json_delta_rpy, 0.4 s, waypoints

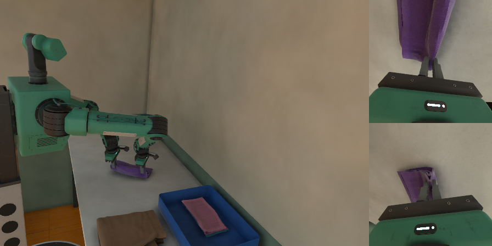R 583 -78 57, 17 16 -97, -73 -64 -24, 9. L 458 62 58, 23 20 -95, -72 -62 -31, 11. Base. Camera -173 -1333 889, 61 73 -32, 79 -61 11

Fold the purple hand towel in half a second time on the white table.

{"right": {"position": {"x": -7.2, "y": -7.7, "z": -16.0}, "rotation": {"roll": 0.9, "pitch": -1.1, "yaw": 0.0}, "grip": 0.05}, "left": {"position": {"x": -8.1, "y": -7.7, "z": -16.4}, "rotation": {"roll": 0.9, "pitch": -1.2, "yaw": 0.0}, "grip": 0.06}, "base": {"forward": 0.1, "left": -0.1, "turn_left": 0.0}}
